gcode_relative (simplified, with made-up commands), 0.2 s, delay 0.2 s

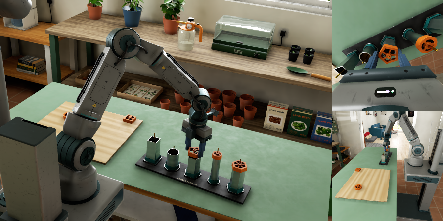R 423 -297 124, -1 0 -100, -37 -93 0, 54. Base. Camera -868 -679 1047, 81 32 -49, 40 -91 6

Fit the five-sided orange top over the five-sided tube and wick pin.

G91 G1 X0.0 Y-0.1 Z-4.6 A0.0 B0.0 C0.0 S43.8
